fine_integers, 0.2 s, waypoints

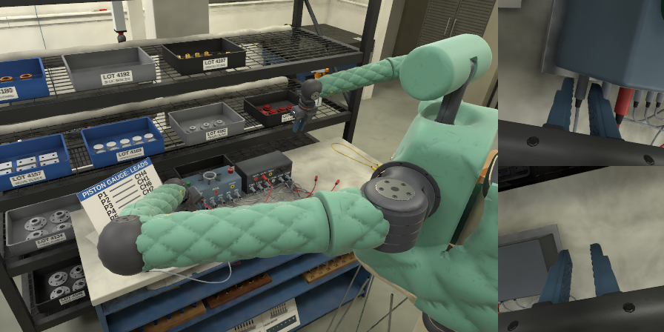R 655 -413 211, 24 -9 -97, -37 -93 -1, 23. L 769 139 44, 13 -57 -81, -33 -80 50, 18. Camera -20 901 957, 49 -68 -55, -80 -60 3
65548,-41349,21148,30160,-5834,4021,2254,76859,13949,4409,25202,-3808,2924,1812

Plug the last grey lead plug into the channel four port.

65622,-41357,21088,30165,-5833,4019,2254,76687,14828,5690,25250,-3815,2918,1812
